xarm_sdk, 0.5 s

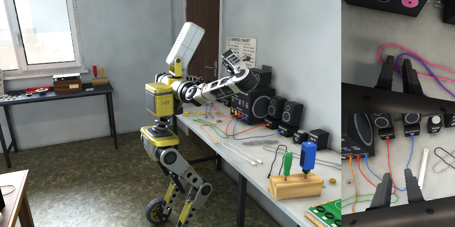R 373 -219 338, 57 0 -82, 0 -100 0, 23. L 608 502 39, 46 -9 -88, -18 -98 0, 16. Base. Camera -641 -1383 698, 40 86 -33, 90 -43 -4
right.set_servo_cartesian([372.8, -218.6, 338.2, -179.7, -34.8, -0.1])
right.set_gripper_position(178)
left.set_servo_cartesian([608.0, 502.0, 39.0, 179.7, -28.0, -10.1])
left.set_gripper_position(124)
base.move(0.0, 0.0, 0.0)

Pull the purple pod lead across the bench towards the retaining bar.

right.set_servo_cartesian([372.8, -218.8, 338.5, -179.7, -34.9, -0.1])
left.set_servo_cartesian([612.3, 501.2, 14.6, 179.9, -28.1, -10.2])
